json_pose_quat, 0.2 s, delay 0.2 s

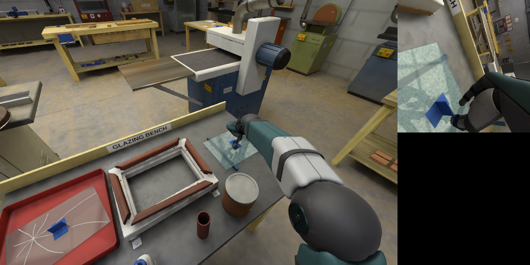R 436 622 76, 45 0 -89, -1 100 0, 12, tips 15 28 124, 15 65 126, 7 44 75. Base. Head 59 43. Camera -17 244 622, 38 63 -68, 85 -52 0
{"arm": {"position": [0.436, 0.622, 0.076], "rotation": [0.232, -0.007, 0.973, -0.001], "gripper": 0.012, "thumb": [0.015, 0.028, 0.124], "index": [0.015, 0.065, 0.126], "middle": [0.007, 0.044, 0.075]}, "base": [0.000, 0.000, 0.000], "head": [1.024, 0.750]}

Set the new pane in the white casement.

{"arm": {"position": [0.435, 0.623, 0.047], "rotation": [0.234, -0.006, 0.972, 0.003], "gripper": 0.005, "thumb": [0.015, 0.032, 0.124], "index": [0.016, 0.062, 0.126], "middle": [0.006, 0.044, 0.075]}}
